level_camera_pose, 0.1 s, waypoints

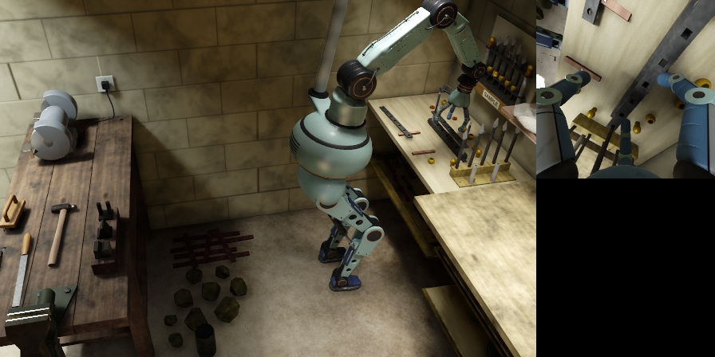R 789 1151 1860, -19 98 -6, 96 20 19, 101, tips 0 -62 147, 50 29 147, -48 28 147. Base. Camera 1963, 0 62 79, 100 0 0
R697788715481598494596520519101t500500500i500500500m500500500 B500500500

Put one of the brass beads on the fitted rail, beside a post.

R690787706485598492597517519083t500508500i490494500m510494500 B500501500
